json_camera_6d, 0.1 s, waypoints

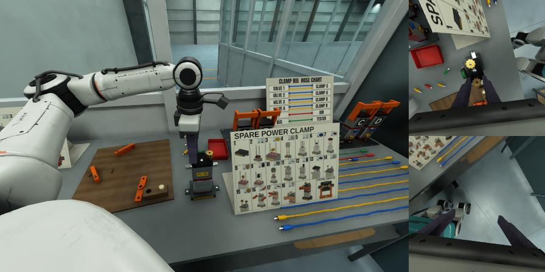R 363 241 31, 0 81 59, 81 35 -48, 128. L -36 65 482, 0 81 59, -4 59 -80, 33. Base. Head 36 36. Camera 540, 0 -81 -59
{"right": {"position": [0.363, 0.241, 0.031], "rotation": [0.589, -0.477, 0.652, 0.808, 0.347, -0.476], "gripper": 0.128}, "left": {"position": [-0.036, 0.065, 0.482], "rotation": [0.999, 0.022, -0.029, -0.036, 0.593, -0.805], "gripper": 0.033}, "base": [0.000, 0.000, 0.000], "head": [0.629, 0.630]}

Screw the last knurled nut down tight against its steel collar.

{"right": {"position": [0.362, 0.241, 0.030], "rotation": [0.589, -0.476, 0.652, 0.808, 0.347, -0.476], "gripper": 0.128}, "left": {"position": [-0.036, 0.065, 0.482], "rotation": [0.652, -0.451, 0.610, 0.759, 0.387, -0.524], "gripper": 0.033}, "base": [0.000, 0.000, 0.000], "head": [0.636, 0.644]}
